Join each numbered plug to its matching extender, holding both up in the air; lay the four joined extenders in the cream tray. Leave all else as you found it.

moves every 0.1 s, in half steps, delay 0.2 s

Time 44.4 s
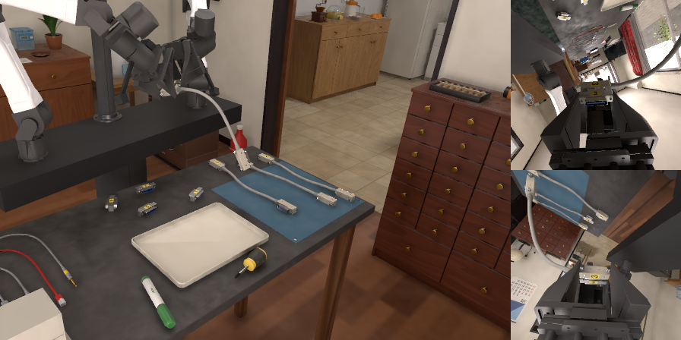C528 R450594517553567552416531545058 L452588524457523413582470451054

R484482497502496501500 L505452489479500494500
R470478489503496505500 L509460484484496491500
R458470479503500509500 L515470479490490486500
R455458457504518514500 L521482471495482482500
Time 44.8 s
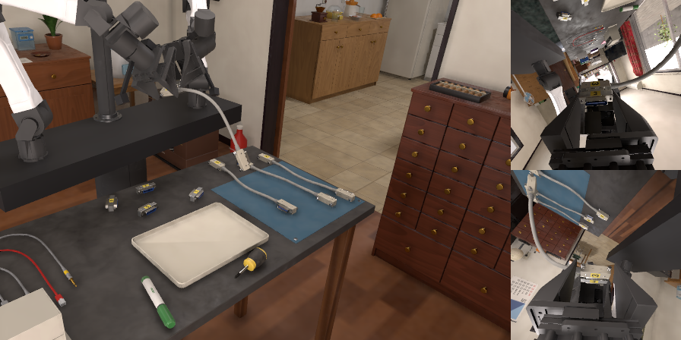C528 R449594516552567552416530545066 L452588524457523413582470451054

R461448438507540519500 L526490462501476477500
R474450427513564527500 L515490457503480478500
R489458419520586537500 L508484454500486481500
R500470418524602543500 L505474462
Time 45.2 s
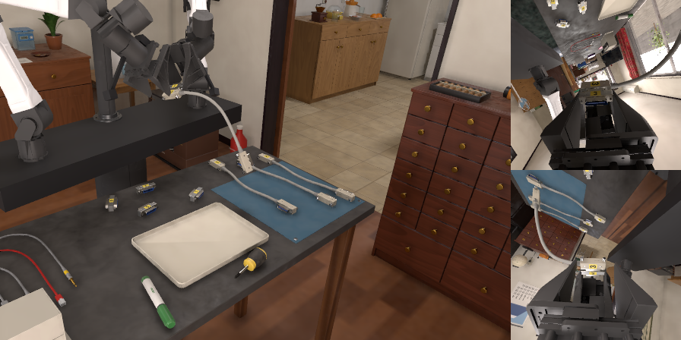C528 R445590510554569548420525554066 L453591523464530412584469455054

R506480420528612544460
R508490433532618547460
R507492450536620547469
R510488474539622543500
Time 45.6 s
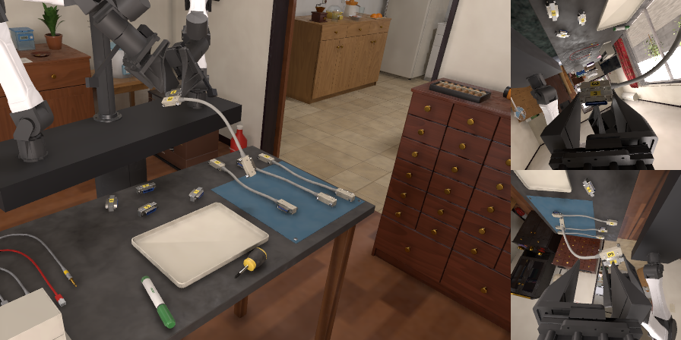C528 R447585499560574532447507585034 L453593520468534412585469457054

R515484500541620538500
R519480533541616531500
R525478562540608525500
R537482583535586515500
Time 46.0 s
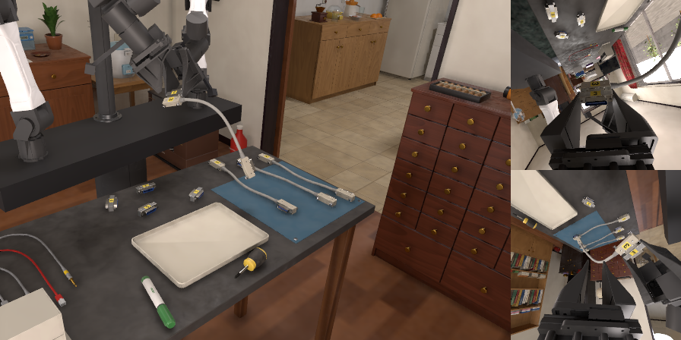C528 R450583497559580515494486599024 L453593520468534411585468458054

R548494582529566507500
R543524559519542506500
R535550536508524507500
R526552516503514505500
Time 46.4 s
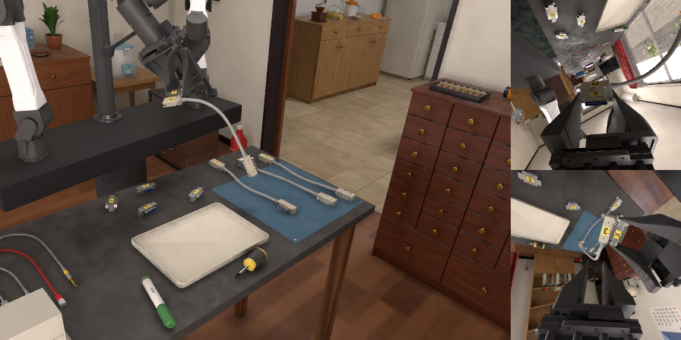C528 R454581508557581510522474594024 L453593520469534411585468458054

R517548505500508506500
hold
hold
hold
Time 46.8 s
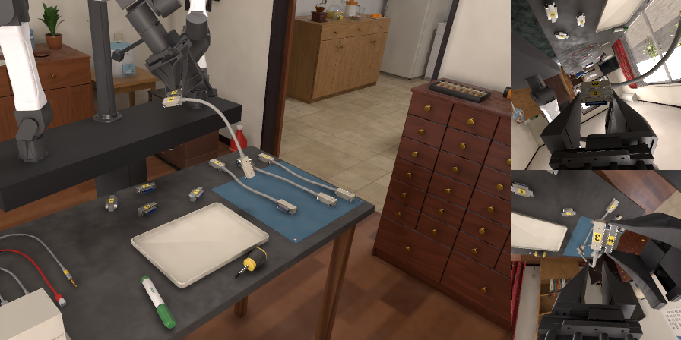C528 R456587511554583508528472592024 L453593520469534411585468458054

hold
hold
R514520502500504500500
R524526505501504498500
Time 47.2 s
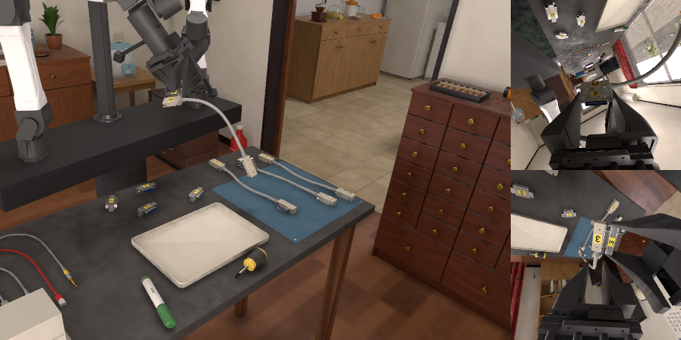C528 R456587511555583508529472592024 L453593520469534411585468458054

R530538511504504499500
R535552517508502500500
R532558518508502502500
R526556518507502504500
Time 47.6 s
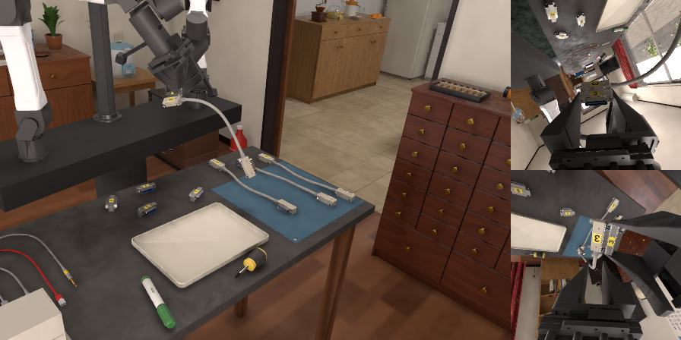C528 R459589512555583509529471591024 L453593520469534411585468458054

R517546512503502503500
R513536506499504504500
R508528502
hold
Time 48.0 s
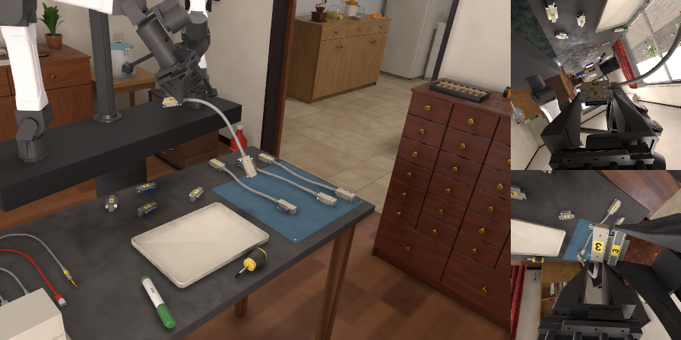C528 R461595512554584509530471591024 L453593520468534412585469457054

hold
R501520502499502504476
hold
hold
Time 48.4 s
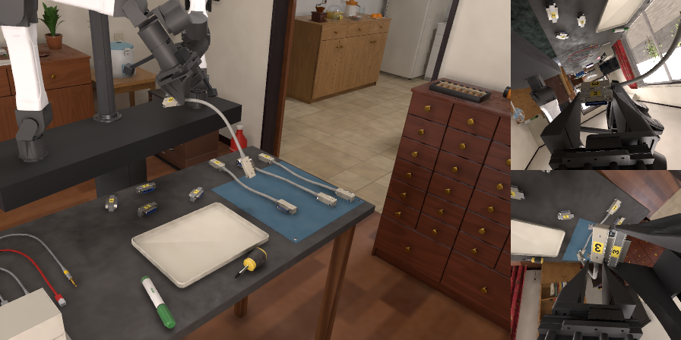C528 R461595512554584508530471591014 L453593521468535412585469457054

hold
hold
hold
hold
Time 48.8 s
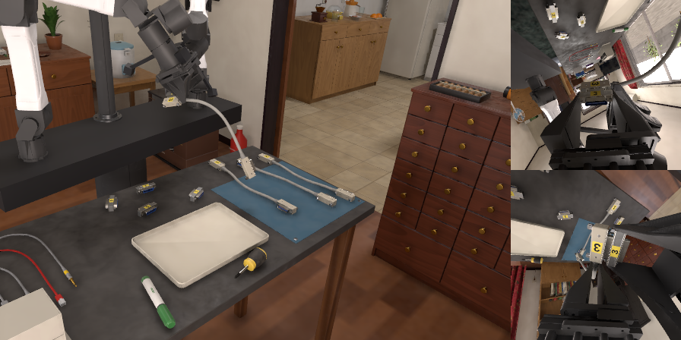C528 R461595513554584509530471591010 L453593520468535412585469457054

L500468485490502491513
L500482494498502493500
L501502511503504497500
R504510499498502499500 L501524532510504501500
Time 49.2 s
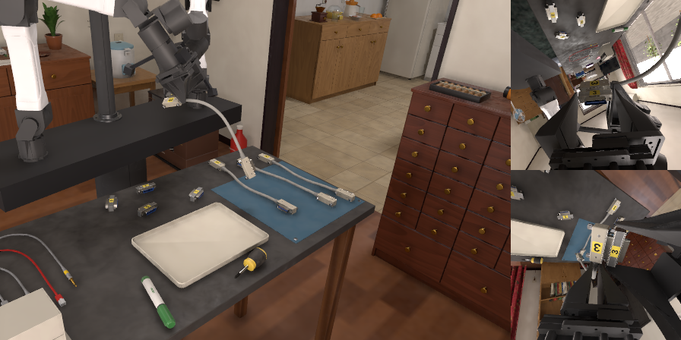C528 R461596513553584509530471591010 L453592520469534411584467457067

R520486496499494489500 L504526549514504502500
R539468489496482480500 L505520564513504504500
R559462464487468473500 L510510570
R584462436478454468500 L514504565508502502500
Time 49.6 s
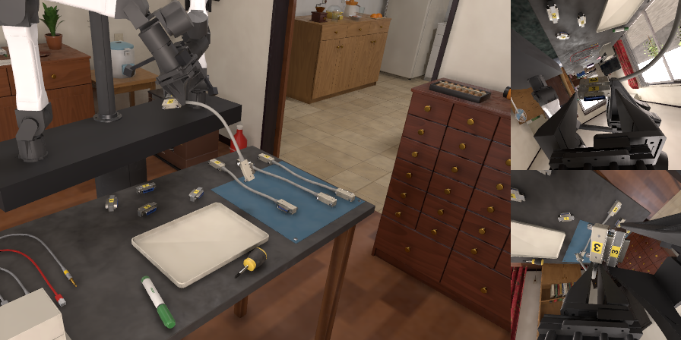C528 R461597512553584509530472591010 L454593523468536412584469457067

R616462395468446461500 L510502549504502501500
R640468363457438455500 L508508534504502501500
R647478342449436455500
R648484332445434456500 L499518516
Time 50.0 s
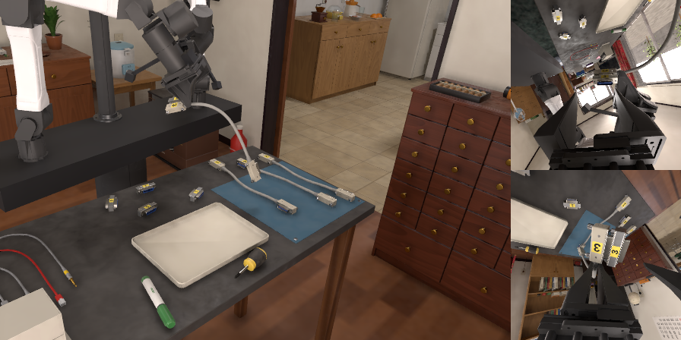C528 R470595501557581510513479597010 L456590529469535411585468458067

R646488329440434457500
R643490333438436458500 L498518512
R642492337436438457500 L498516512504502499500
R639494340433440459500
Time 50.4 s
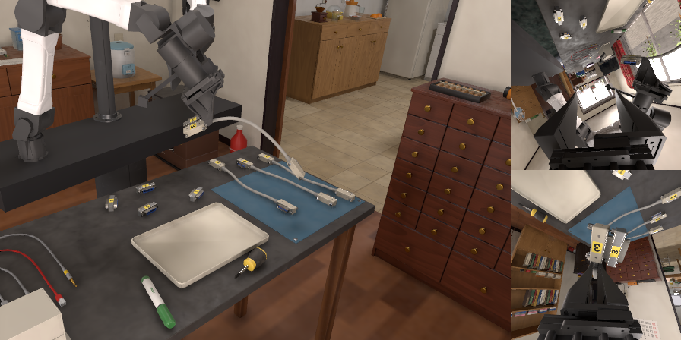C528 R485598477564577506489501599010 L457590530469535412585469457067

R637502341435444461500
R629516347438448464500
R597554369451456475500
R555596396465466491500
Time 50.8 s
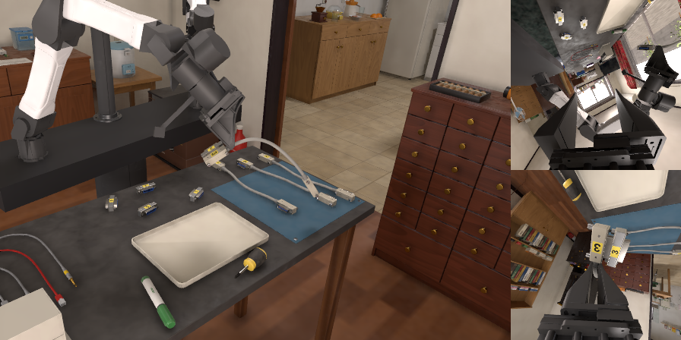C528 R499603455570571502470527592010 L457590530469535412585469457067

R496630424476476516500
R449648440481484540500
R425640446479486556500
R411626441473488567500
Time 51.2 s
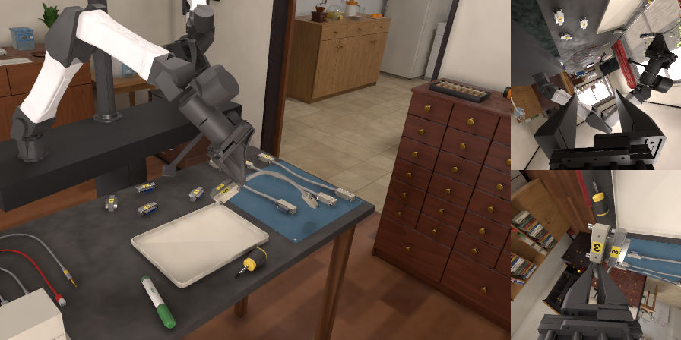C528 R502618441567574500459537584010 L457590530469535412585469457067

R420616434471490566500
R441600427470490556500
R457596437477492541500
R460602448484494531500
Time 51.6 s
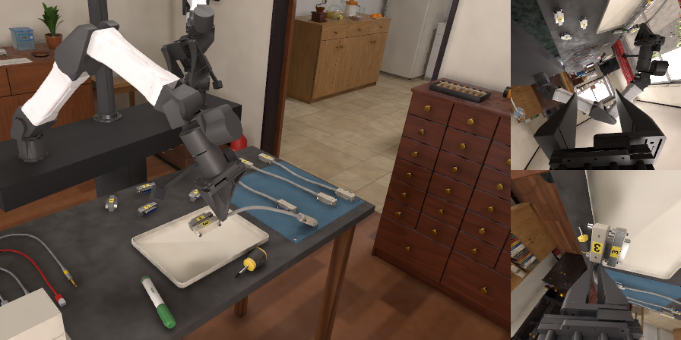C528 R492637435544590495446530579010 L457590530469535412585469457067

R462604461490496524500
R466600469494498519500
R473584473495498515500
R482568478495500511500
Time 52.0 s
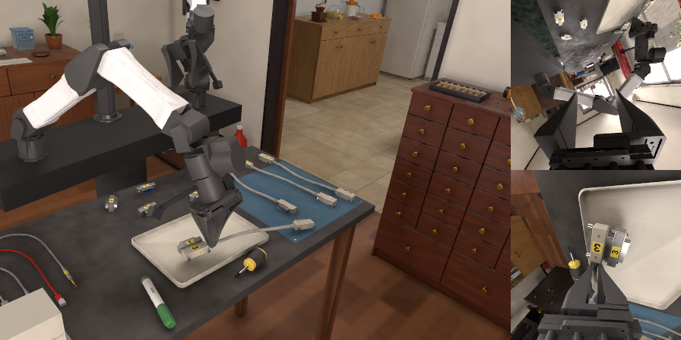C528 R487650431531595493441526577010 L457590530469535412585469457067

R484554483495500509500
R486546485496500507500
R486544490
hold
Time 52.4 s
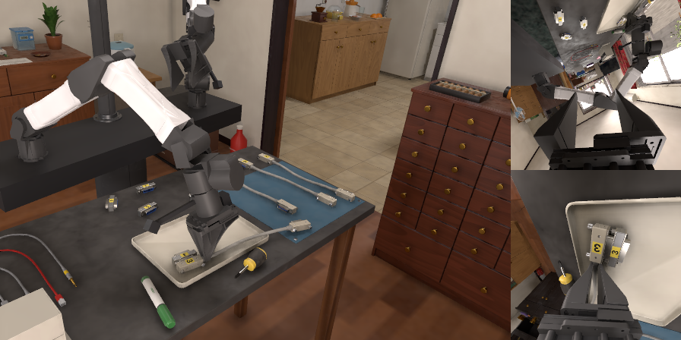C528 R485655430529595492440524577010 L457590530469535412585469457067

hold
R486542491498498508516 L513524512518488510500
R486534491 L524536516534472519500
R485496495501500504500 L540556525555456532500
R489452496498500501500 L554572527571440541500
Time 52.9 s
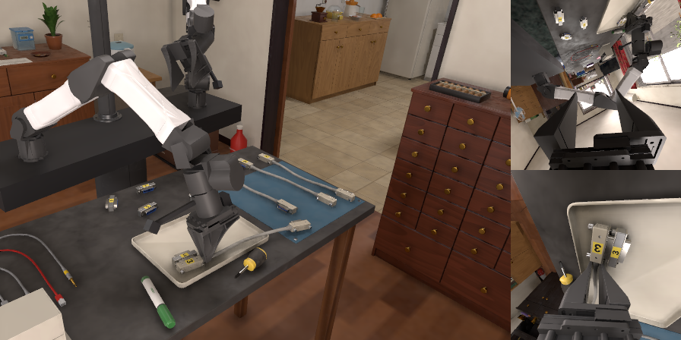C528 R486655429530595490441526576025 L457590530469536412585469457067

R481432500499500502500 L565576528579428543500
R472416502501500504500 L568584531583422544460
R478394497498500499500 L567592535585418543460
R488380490495500494500 L568594538586414539467
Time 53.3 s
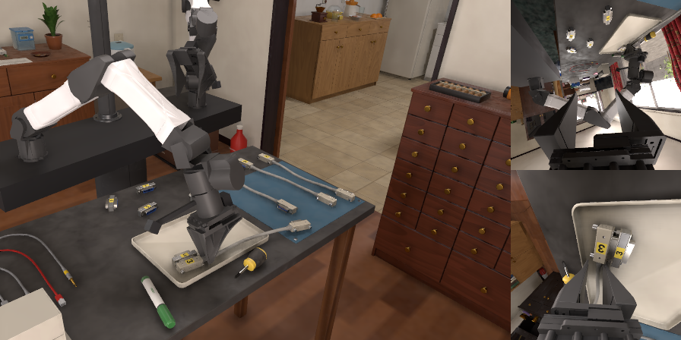C528 R485654429529595491440526576026 L463599532480556419596494472067

R496394486494500492500 L567594539588412535500
R498418487 L567594539587412531500
R499444489495500494500 L567594541587410524500
L569598542586410520500
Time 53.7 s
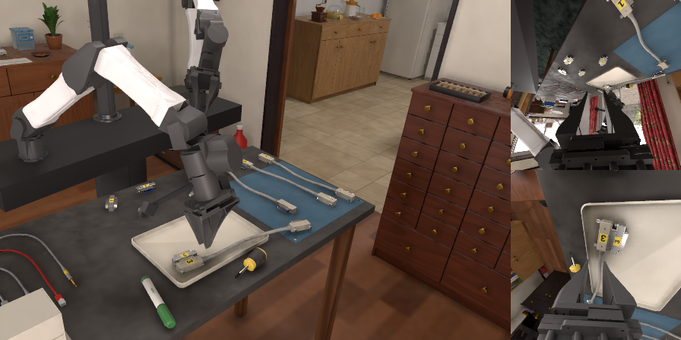C528 R484642429531595490441528576026 L471613534492580441599515507026

L568600538585412516500
L570602532581418510500
L563604521567430506500
L552606514553444504500
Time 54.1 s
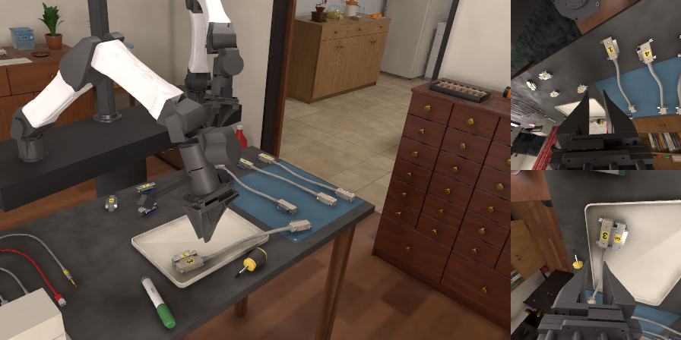C528 R484641429531595490441527576026 L480627537499597474587514548026

L534600512
L519590512523478501500
L510568509513488500500
L510544503
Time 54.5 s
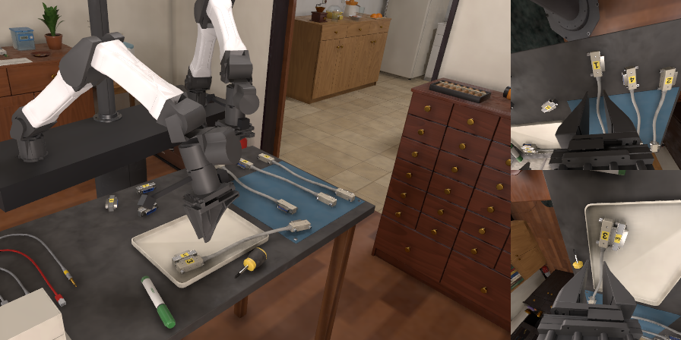C528 R484641429531595490441527576026 L487642539499600499573502569026

L510528501
hold
L506518508
hold
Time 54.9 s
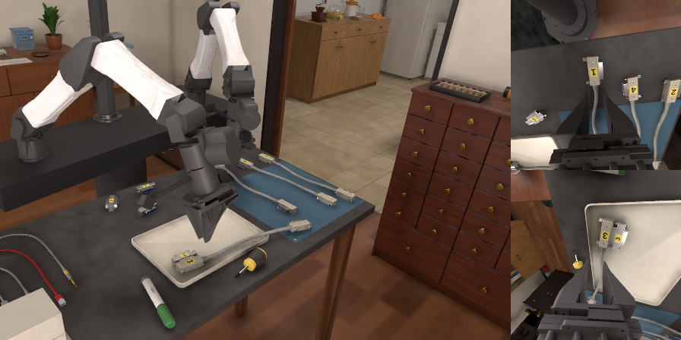C528 R484641429531595490441527576026 L487647539498600501572500570026

L505518512
L508526509504498499500
L511536504501500498500
L512552502501502498500
L514564502
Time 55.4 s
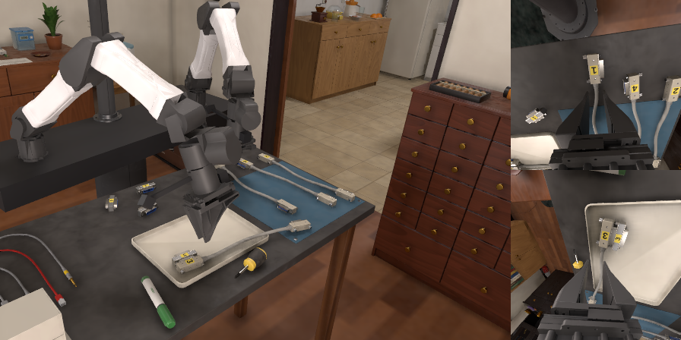C528 R484641429531595490441527576026 L487647538499600500572501570026

L510566509
L505562518504502499500
L501550523506502500500
L501538523
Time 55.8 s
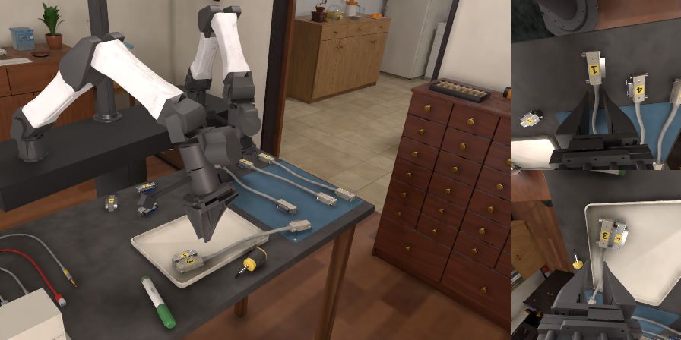C528 R484641429531595490441527576026 L488652537499600500572501570026

hold
hold
hold
L506518514504500499475
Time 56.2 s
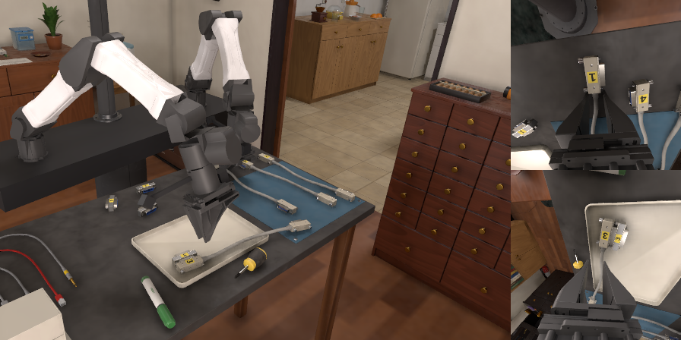C528 R484641429531595490441527576026 L487657539499600501572501570026

hold
hold
hold
hold
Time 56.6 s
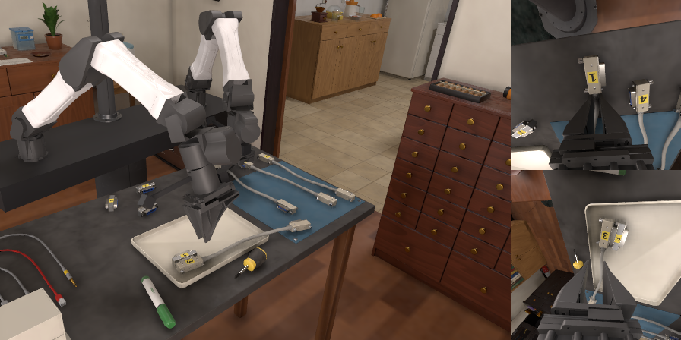C528 R484641429531595490441527576026 L488657539499600500572500570010

hold
R516458517506512481500 L509482505501500498500
R527450548517524464500 L511450493497500497500
R520432586532540449500 L500420481492498500500
R510412616546554439500 L483392466483494501500
R500394642558560434500 L468366453472490502500
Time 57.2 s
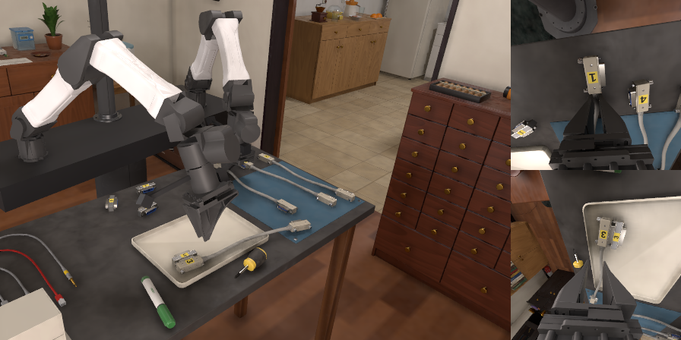C528 R483640432535593492448527581026 L487656539499600501572500570010

R493384659567560433508 L455352442460486502500
R484384669574558435500 L444340422444484504500
R472390673583554442500 L439332406432486504500
R466400674589550450500 L431328404427488507500
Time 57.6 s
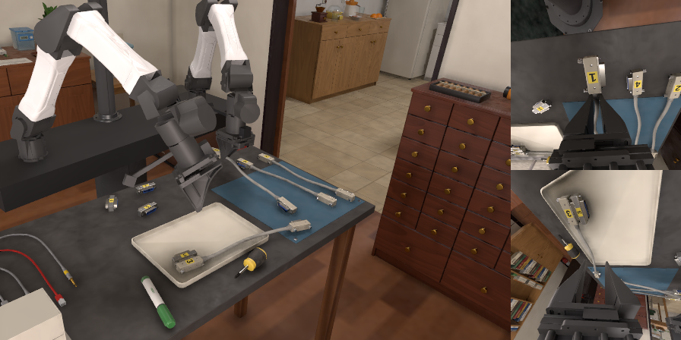C528 R477629452555584502475515596034 L485639533501599487569509571010

R461404674595544456500 L431328406424490508500
R457404673598538461500 L436326403424494508500
R451404673602532467500 L443328405426496509500
R449402673603526471500 L456356424439500507500
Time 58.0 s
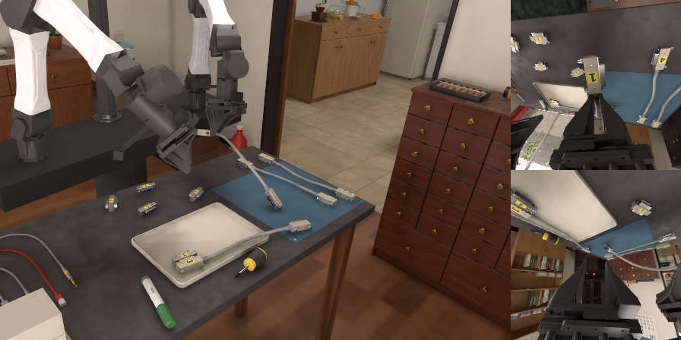C528 R469618474571568516496482598034 L477616521501590457566531568010

R448404670604520475500 L470390441453500502500
R449412666602514481500 L482420457
R452424657596510486500
R471448635578508491500 L492448470
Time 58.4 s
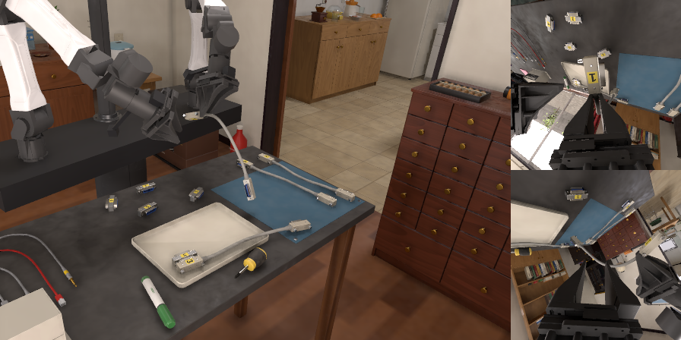C528 R460609496581550532502444583034 L472604515499581442565545561010

R494472609561506493500
R524482579537504495500 L496452474482502499500
R545488550519504493500
R546496527508504494500
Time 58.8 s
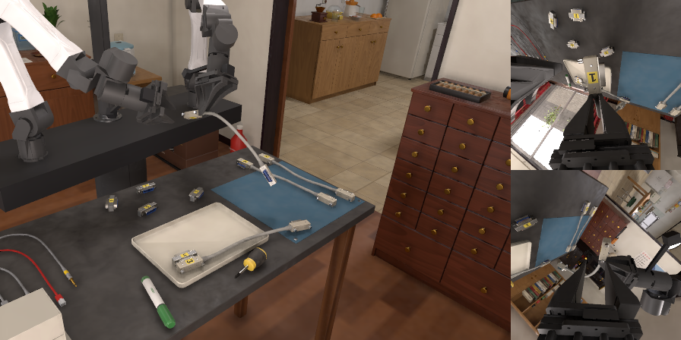C528 R455605514581537545501422562034 L472603515499581441565546561010

R538498514503504497500 L495452475
R530488505
hold
hold
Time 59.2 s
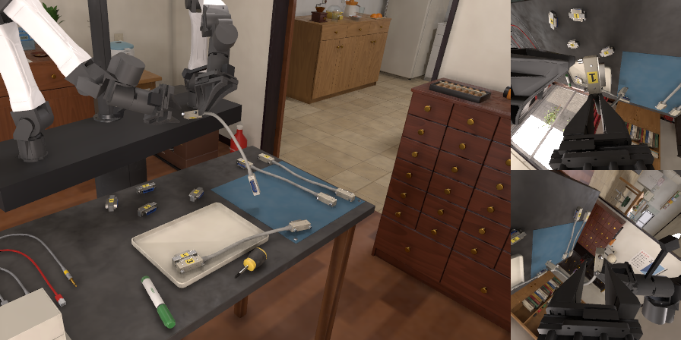C528 R458608518581537546503420560034 L472603515499581441565546561010

hold
hold
R525482501
R532482504500504494500
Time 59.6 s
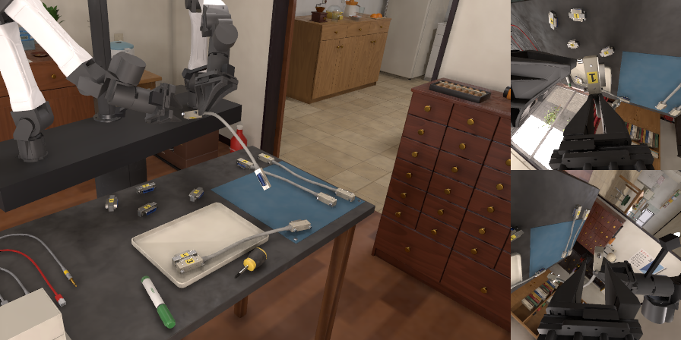C528 R459607518581536546502420560034 L472603515499581441565546561010

R544482507
R553482512
R554486515
R552490516
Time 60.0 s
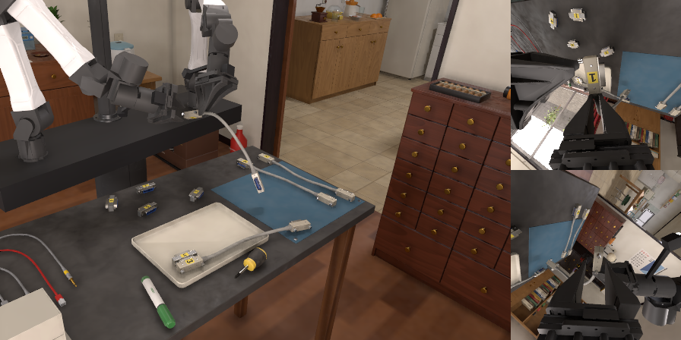C528 R462607519581536546502420560034 L472603515499581441565546561010

R543492515502502494500
R534492512
hold
hold
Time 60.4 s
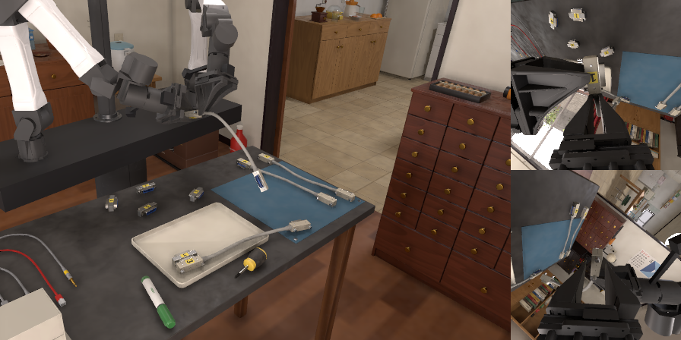C528 R466608521581536546502420560034 L472603515499581441565546561010

R520484504 L495452475
R520484504502502494466
hold
hold
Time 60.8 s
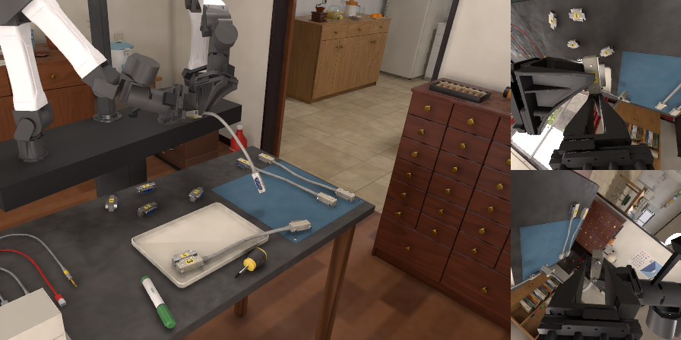C528 R467608521581536546502420560025 L472603515499581441565546561010

hold
hold
hold
hold
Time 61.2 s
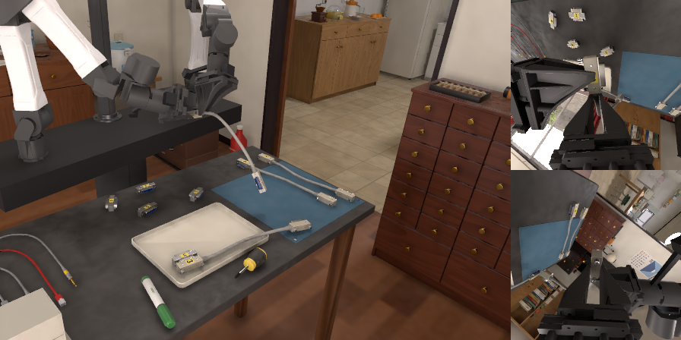C528 R467608521581536546501420560016 L472603515499581441565546561010

hold
hold
hold
hold
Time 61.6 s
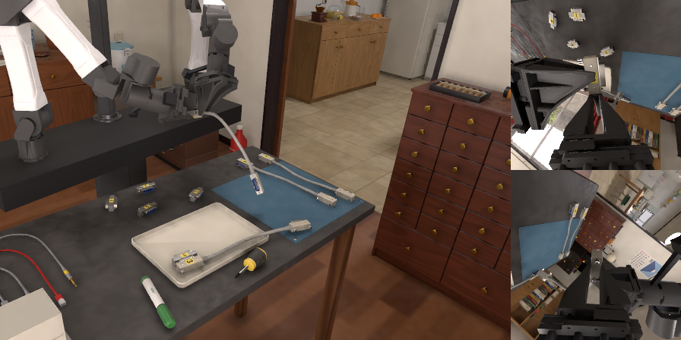C528 R467608521581536546502420560016 L472603515499581441565546561010

L495452475482502499513
hold
hold
R516482501500502494500
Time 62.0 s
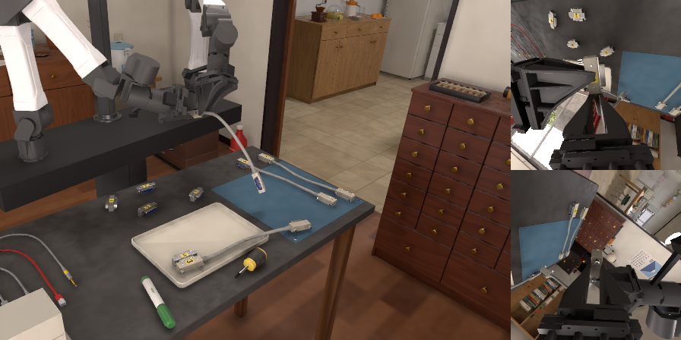C528 R467608521581536546502420560016 L472603515499580440565546561023

L493458481
L489466495491502501500
R516478501 L486470510499502504500
R517468493499504489500 L492464527501502502500
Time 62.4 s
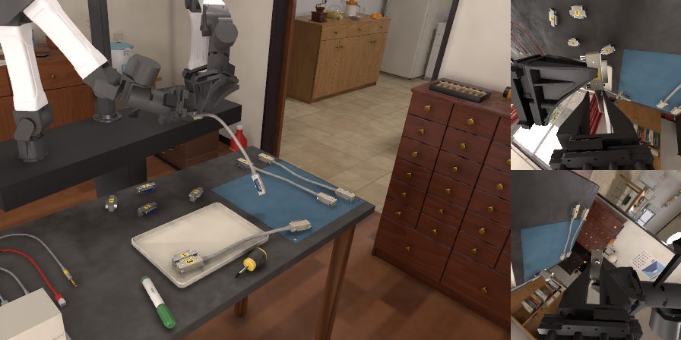C528 R467608521581537546503420559016 L472603514499580440565546560023

R515456484500506487500 L498454541503502503500
R510446476502504488500 L501438544
R504434466505504489500 L502428540496502499500
R503418442506508487500 L506430527492502498500
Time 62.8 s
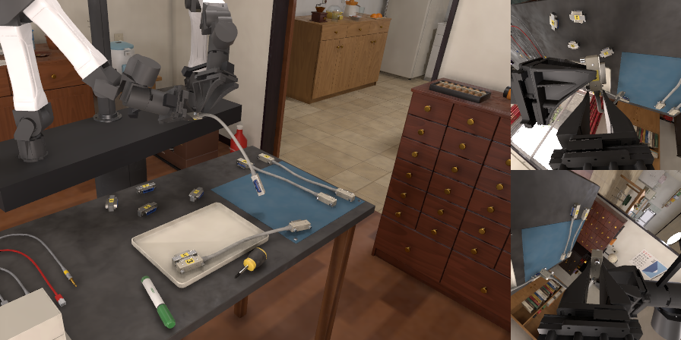C528 R467609521581537545504420559016 L472601518499582442564545562023

R503402421509512486500 L507444517
R504392405509516486500 L506474506501494498500
R504386397507518483500 L507506496509486499500
R505386395507520483500 L509532486519470493500
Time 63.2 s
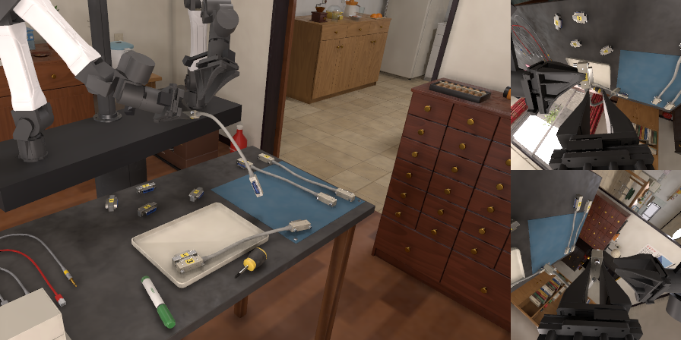C528 R466603510585536539508418557016 L472595521500580441564546561023

R501390400507518485500 L508560473529452488540
R495390408506516487500 L499596456537438480540
R484388416506514487500 L486624443542430473531
R472380427507512485500 L481640438538426464500
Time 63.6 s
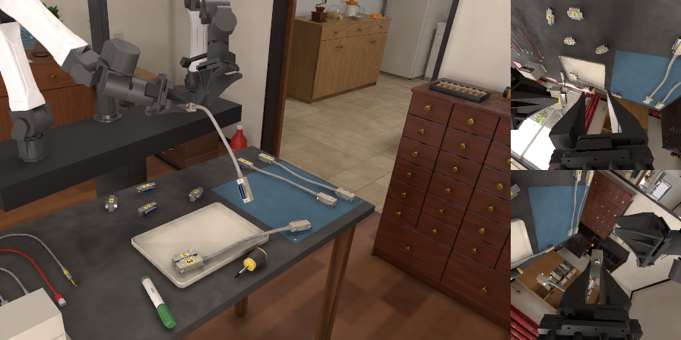C528 R466592494590532529512417554016 L472600518509585448558538572060

R459374437507508483500 L481648433533430454500
R450370451507504483500 L481646431523438446500
R445366467507500483500 L480640429515448444500
R442364491505496483500 L486632424505462449500
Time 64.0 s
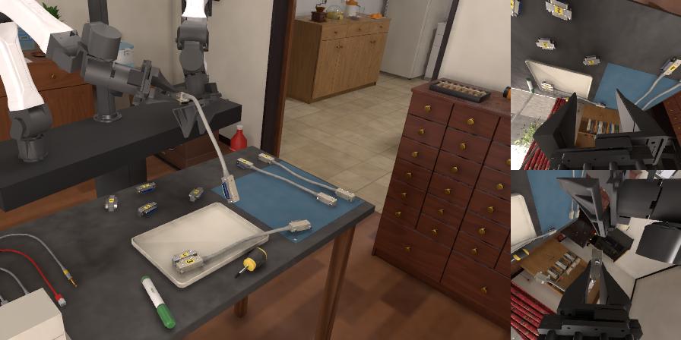C528 R463582483593529522515415550016 L467619510529590469543517589070

R436364516505490483500 L496624430500476460500
R436368537503486482500 L519610458500486473500
R437378550501484482500 L540594485503492482500
R449394545499484483500 L543566496504494489500
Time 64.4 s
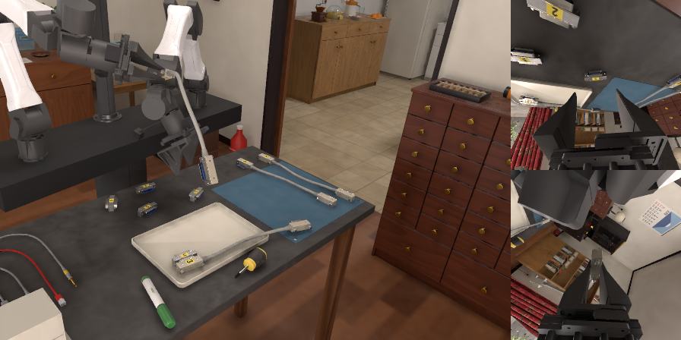C528 R456567479595523520511413548016 L462640501550584481533502595070

R462414534496488484500 L537542501502494492500
R476436522496492486500
R486454512 L524524510
hold
